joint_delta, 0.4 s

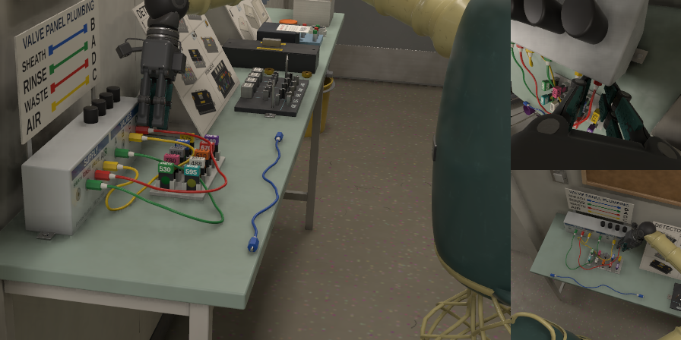R joints 106 50 75 106 116 64 -130, 729 -122 83, -1 45 -89, 0 -89 -45, 24. Torso joints 540. Camera 295 1387 628, 14 -91 -38, -99 -17 4

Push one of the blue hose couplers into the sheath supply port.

R541560505639383430509506
